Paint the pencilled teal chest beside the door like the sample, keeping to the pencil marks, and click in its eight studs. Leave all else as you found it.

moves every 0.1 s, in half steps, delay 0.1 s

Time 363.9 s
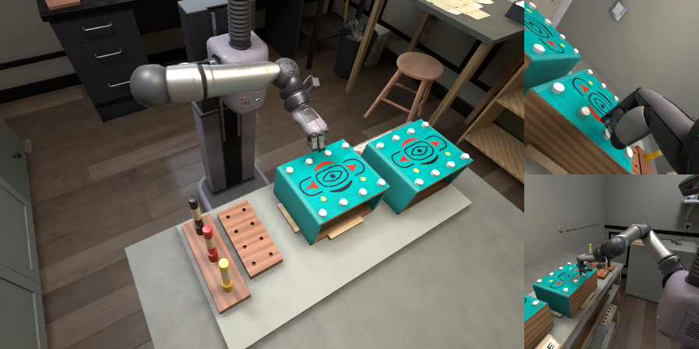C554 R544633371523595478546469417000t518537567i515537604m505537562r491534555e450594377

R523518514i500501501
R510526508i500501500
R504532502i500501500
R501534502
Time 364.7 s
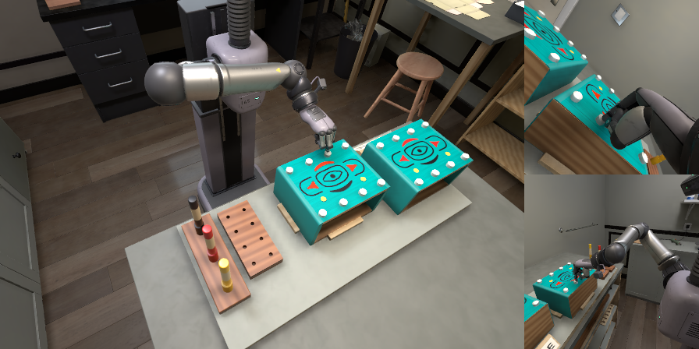C554 R549636375525594476546466418000t518537567i514542605m505537562r491534555e457594377

R506496491e501500502
R513478494i500499500e506492506
R525474503i500499500e521488508
R540476523i501496499e542484512
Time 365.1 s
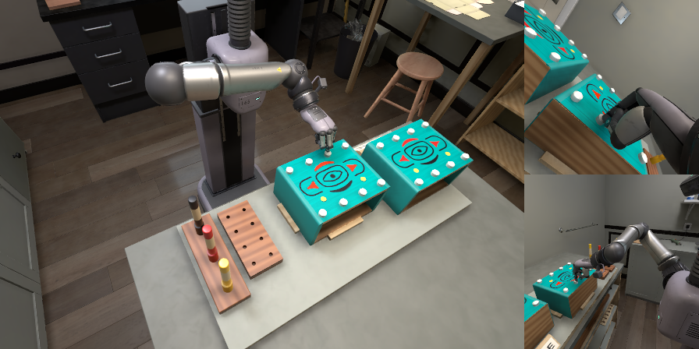C554 R549635375523595477546469417000t518537567i514543605m505537562r491534555e457594377

R556488538i501497499e566484516
R563500541e573488516
R558506533e566492516
R540508523e545498512
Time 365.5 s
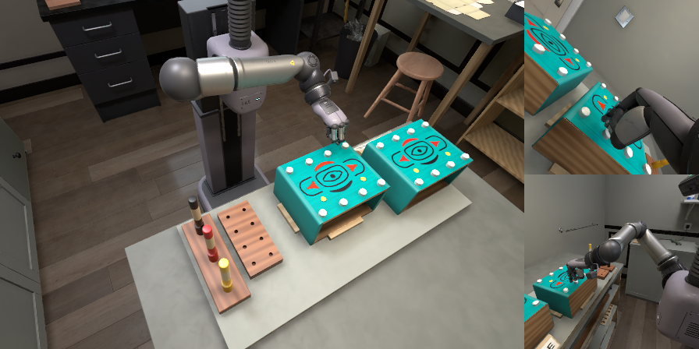C554 R557633379523595478546469417000t518537567i515539604m505537562r491534555e466591379

R523506514
hold
hold
hold
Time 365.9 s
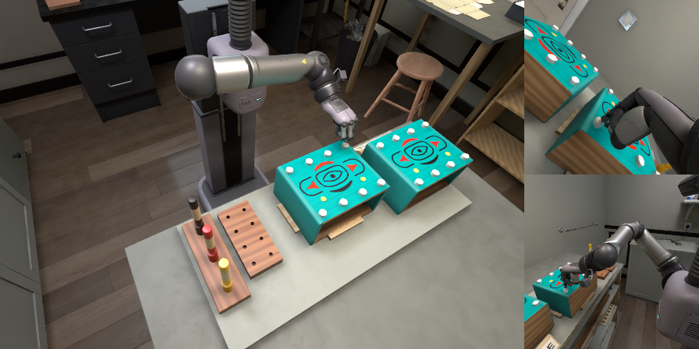C554 R562634382523595478546469417000t518537567i515538604m505537562r491534555e471591381

hold
R500508500
R497516499
R499526498
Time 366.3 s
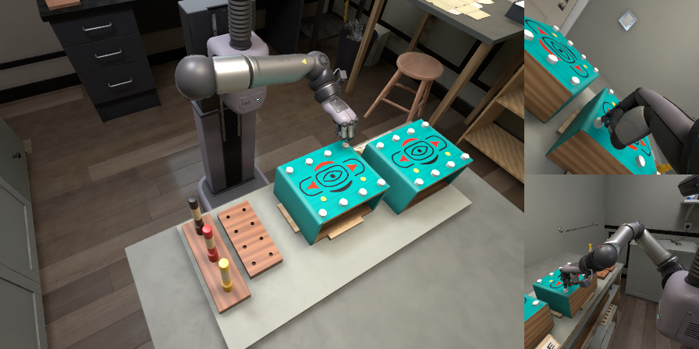C554 R562634382523595478546469417000t518537567i515538604m505537562r491534555e471591381

R500532500
R500536500
R500542500i499501500
R501544497
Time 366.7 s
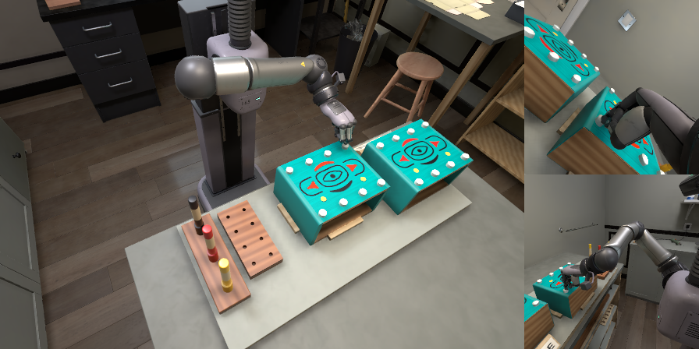C554 R562636382524594477546468417000t518537567i515539604m505537562r491534555e471591380

R501538495i499500500
R501510495e502506496
R504482491
R514474473i500499500
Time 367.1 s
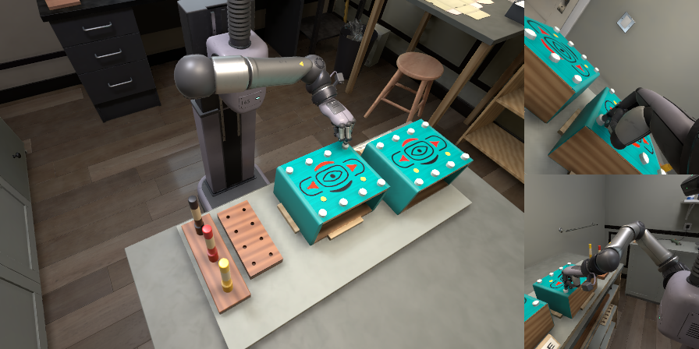C554 R562636383525594476546467418000t518537567i514542605m505537562r491534555e471591380

R526474454
R542480430i500501500
R556490407e528526488
R567500387e537534487
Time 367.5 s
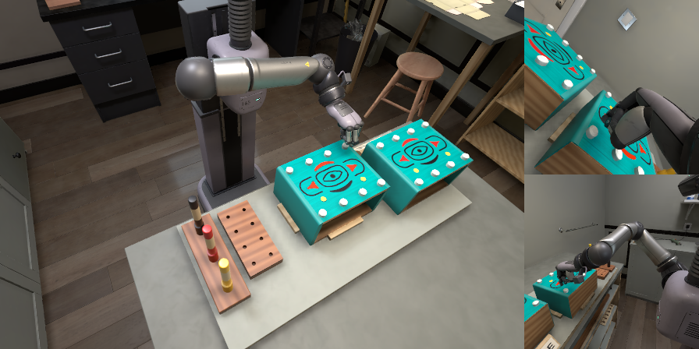C554 R564633377523595478546469417000t518537567i514540605m505537562r491534555e472592380

R567506384i500499500e545538489
R558508399i500498500e541534494
R543508425i500499500e535528495
R527512456
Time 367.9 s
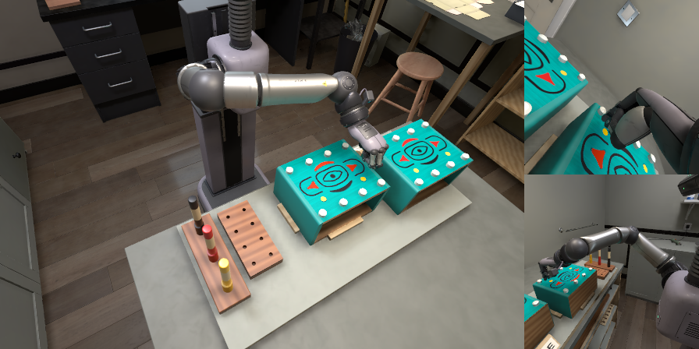C554 R575633358522595478546470417000t518537567i514540604m505537562r491534555e479597378

R513520478i500501500
R504528495
R500532500
R499536503
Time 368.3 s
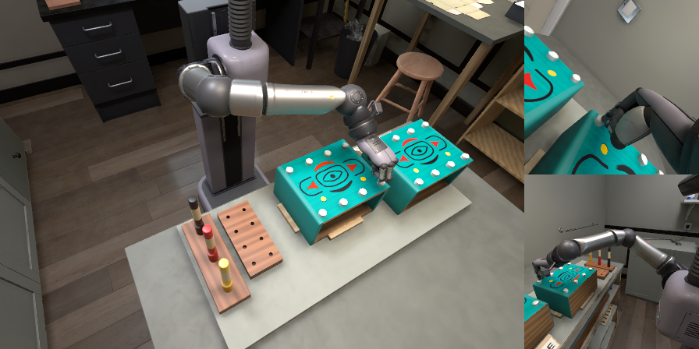C554 R579636352523595478546469417000t518537567i515539604m505537562r491534555e481600378

R500542500
R502544499i499502501
R503538498i499502501
R504512495
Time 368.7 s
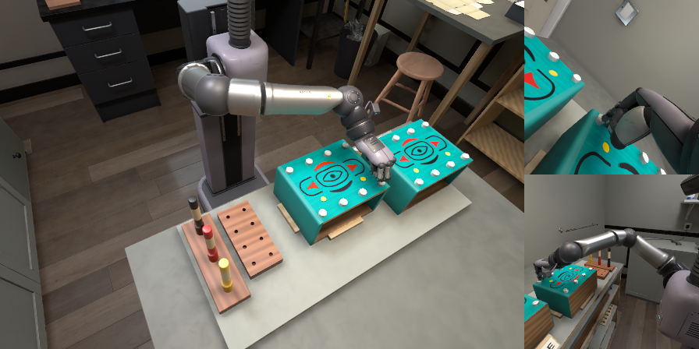C554 R578636353525594476546467418000t518537567i514541605m505537562r491534555e481600378

R502482492i500499500e500496504
R492474484i501496499
R476474480
R451480474
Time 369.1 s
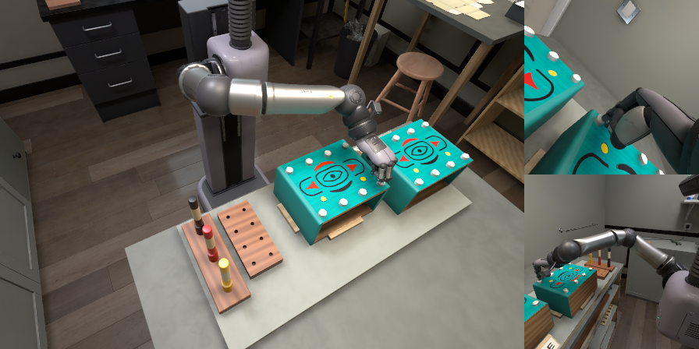C554 R579635351523595478546469417000t518537567i514541605m505537562r491534555e481600378

R435492470
R438502468
R451510474
R470516486
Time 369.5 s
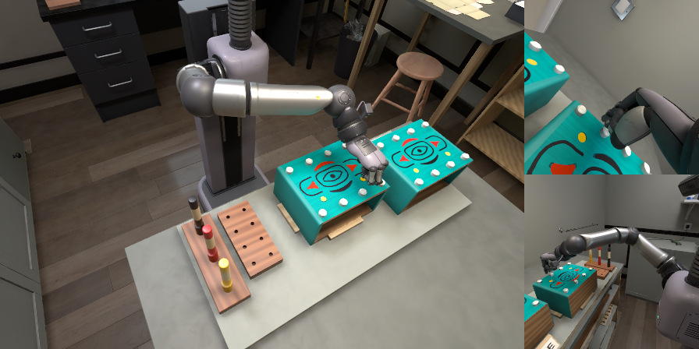C554 R570633347523595478546469417000t518537567i515540605m505537562r491534555e472599376

R485520495e487514489
R496528500
R500532500
R501536502
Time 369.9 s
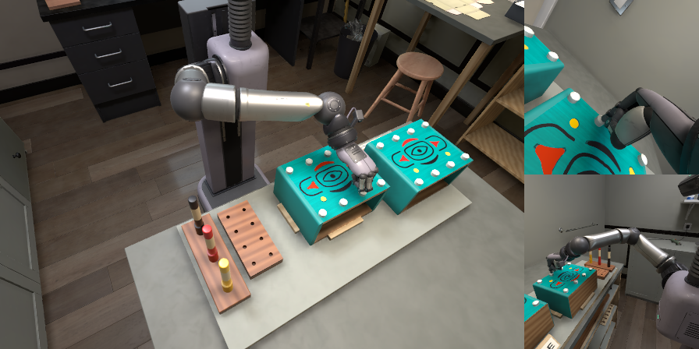C554 R566635344523595478546469417000t518537567i515540605m505537562r491534555e468600374

R500542500
R503544498i500499500
R504538495i500498499
R505510492
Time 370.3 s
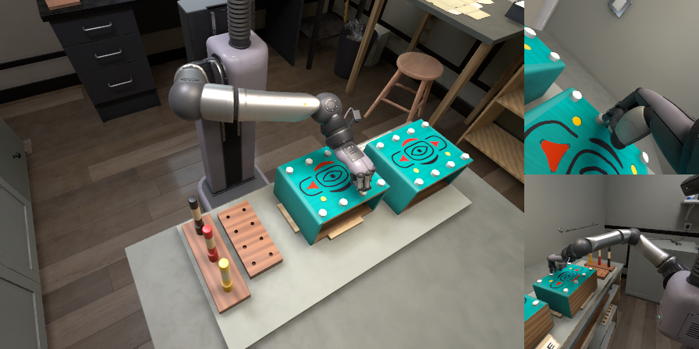C554 R565636345525594476546466418000t518537567i514543605m505537562r491534555e468601374

R502482492i500496499
R492474486i500496499
R475472482
R452480475i500501500e454504490
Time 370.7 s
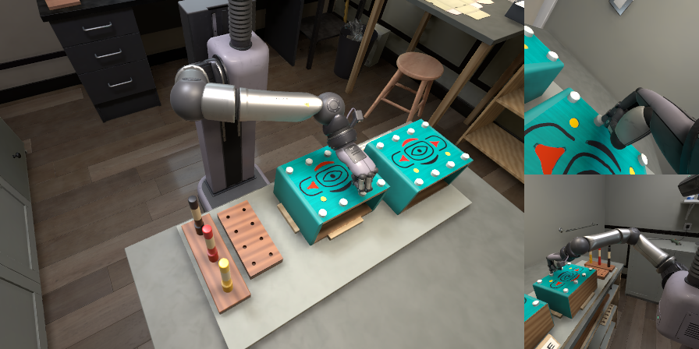C554 R566635344523595478546469417000t518537567i515539604m505537562r491534555e468600374

R436492469
R440502467
R451506474
R470506486i500501501
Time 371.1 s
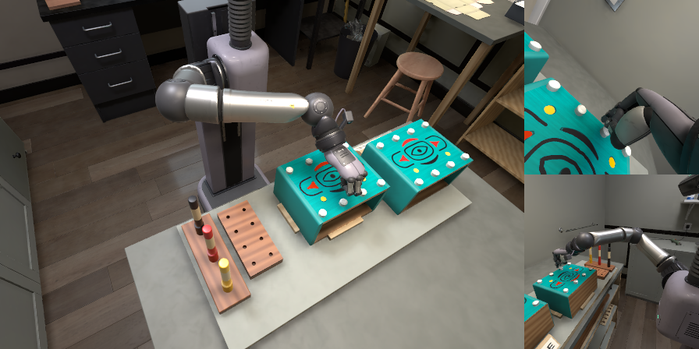C554 R557633339523595478546469417000t518537567i515538604m505537562r491534555e460601373

hold
hold
Ri499502501
hold
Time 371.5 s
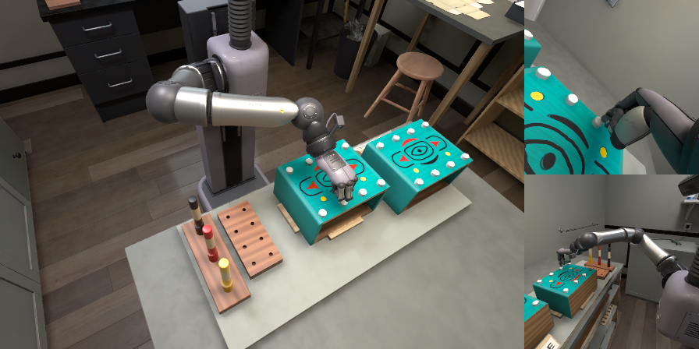C554 R553634337523595478546469417000t518537567i515540604m505537562r491534555e456601373

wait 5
R500506504
R500516504
R502526503
R502532503
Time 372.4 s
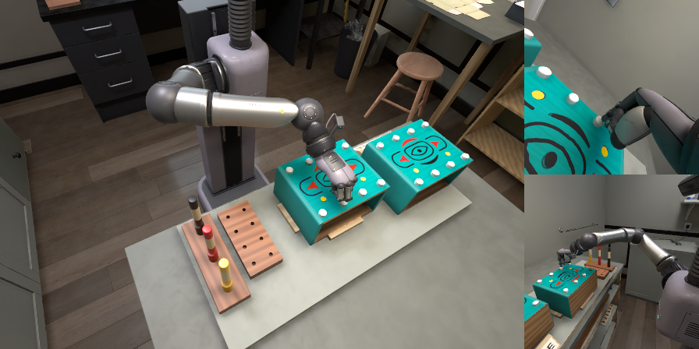C554 R553635337523595478546469417000t518537567i514540605m505537562r491534555e456601372

R502534503
R503540501
R503542498
R505536497i500498500
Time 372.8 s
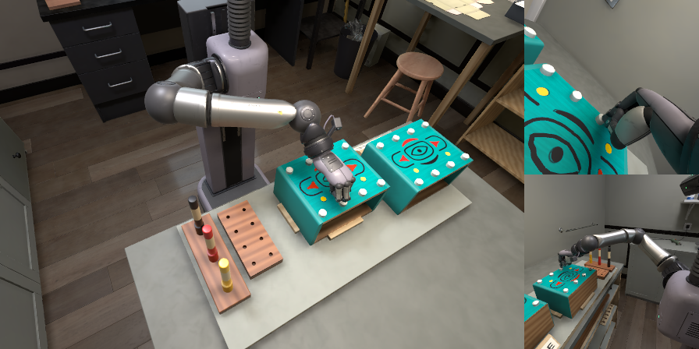C554 R553636338525594476546467418000t518537567i514542605m505537562r491534555e456602372

R506508494e504504500
R505480492e504496502
R493474485
R475472482i501497499
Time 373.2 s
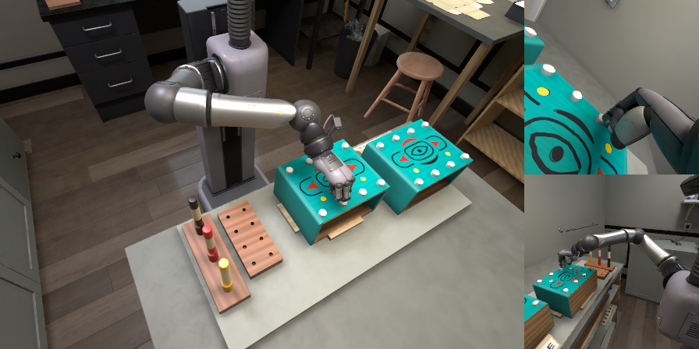C554 R553636338524594477546468417000t518537567i514542605m505537562r491534555e456602372

R450480476i500499500
R437492470
R440502467
R453510473
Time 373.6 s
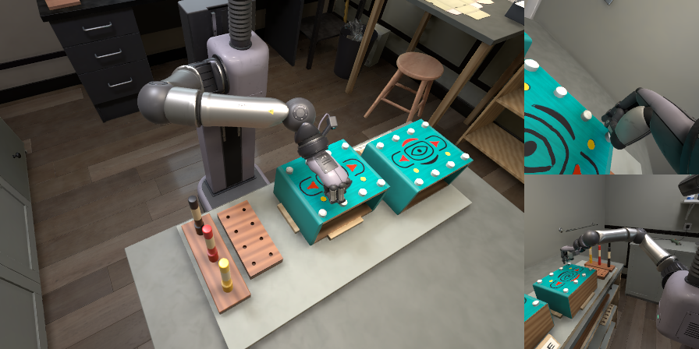C554 R547632334523595478546469417000t518537567i514540605m505537562r491534555e450602373

R472514484
R487520494
R496528500
R499534503
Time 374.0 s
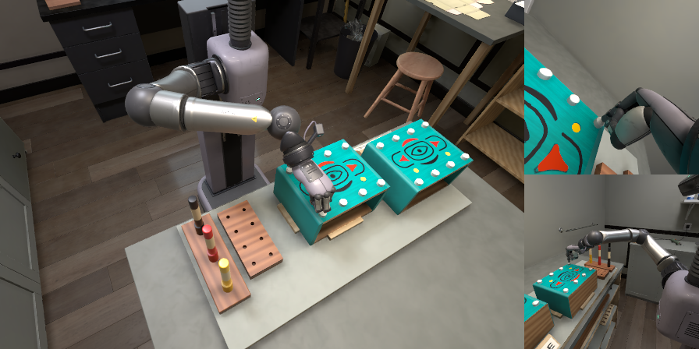C554 R540634330523595478546469417000t518537567i514540605m505537562r491534555e444604373

R501534502
R501540502
R503542498e502518492
R504536495
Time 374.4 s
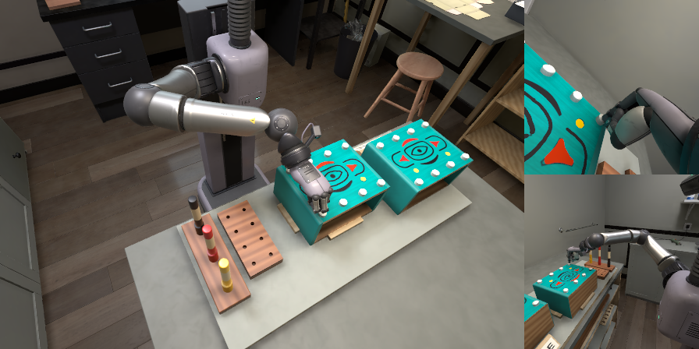C554 R540636331524594476546467418000t518537567i514542605m505537562r491534555e444605372

R505508492
R502478496
R493458519i501496499
R477444547i501496499
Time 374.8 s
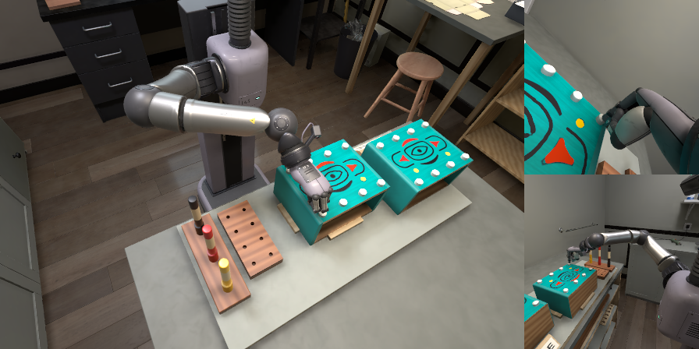C554 R540636331524594477546468417000t518537567i514542605m505537562r491534555e444605372

R460438581503500505500i500499500e464476522
R451442600508500509500e461476524
R446452608516500518500i500501500e466472525
R444460612522500524500e475468527
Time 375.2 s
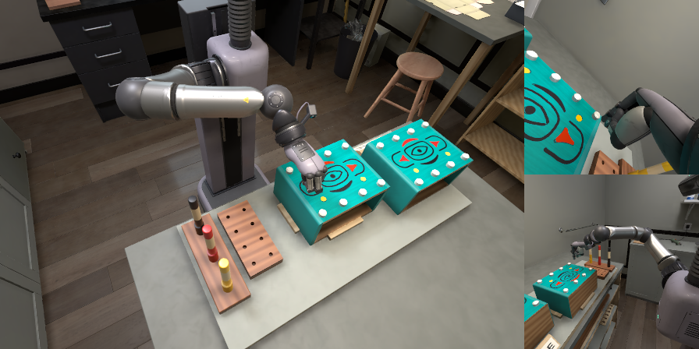C554 R535627340522595479547471416000t518537567i515539604m505537562r491534555e439601376

R445466613527500528500e483466527
R447470612527500528500e490468525
R454474594525500525500e495474519
R465482573520500521500i499501501
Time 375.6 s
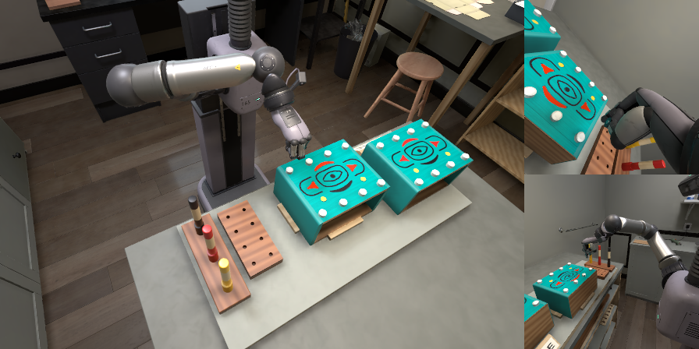C554 R525621358509599491549488414000t518537567i515538604m505537562r491534555e435596380

R479488546
hold
Ri500502501
Ri500501501
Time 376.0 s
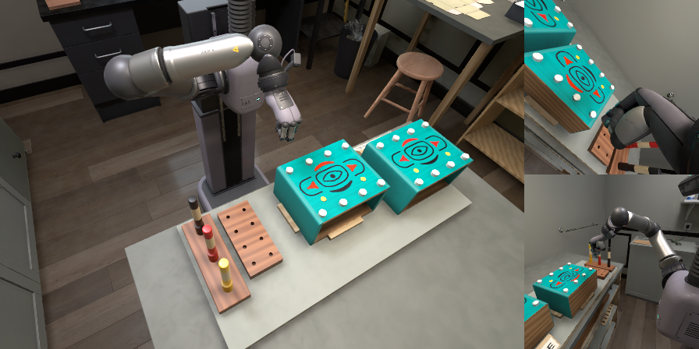C554 R520619368500600499550499413000t518537567i515539604m505537562r491534555e435593382

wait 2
Rt500500502i499503501m500500501
Rt499498515i499515503m499500510r500499504
Rt497484532i500532503m499508527r500501521
Rt496464534i503540500m498533539r498523542
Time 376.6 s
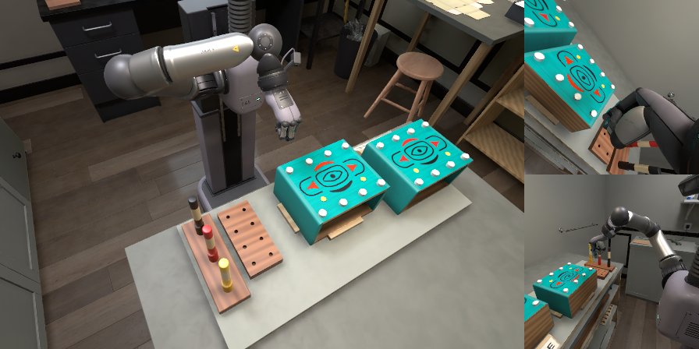C554 R520619368500600500550500413000t518537572i514545606m505536565r491534556e435593382

Rt496456520i502532498m499550531r498546542
Rt498468506i502522496m499544515r498553523
Rt499484499i502511497m500522502r500532505
Rt499494498m500509499r500517498
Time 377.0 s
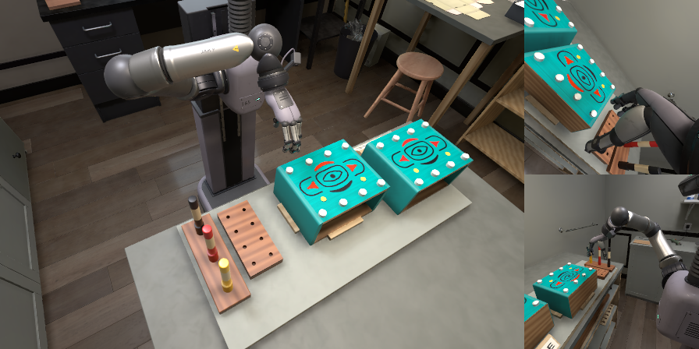C554 R520619368500600500550500413079t513493604i516586605m503585606r489580604e435593382

hold
hold
hold
Rt500499500
hold
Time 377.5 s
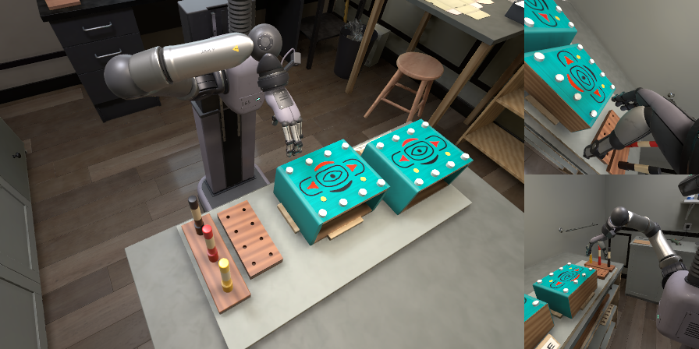C554 R520619368500600500550500413081t512490603i518589604m503590605r489590602e435593382

hold
hold
hold
hold
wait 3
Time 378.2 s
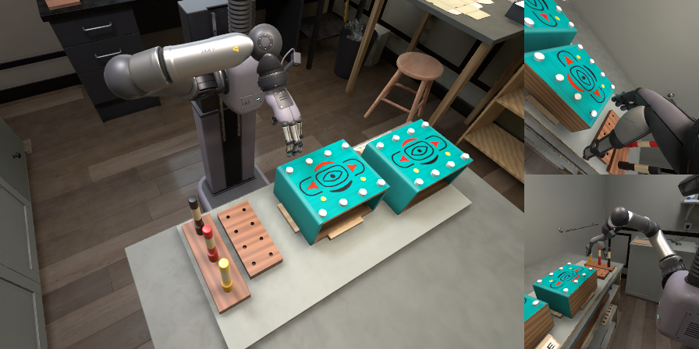C554 R520619368500600500550500413081t512489603i518589604m503590605r489590602e435593382

hold
hold
hold
hold
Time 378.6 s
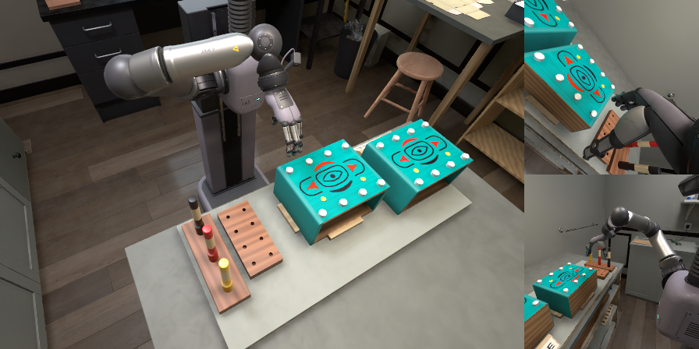C554 R520619368500600500550500413081t512489603i518589604m503590605r489590602e435593382

done
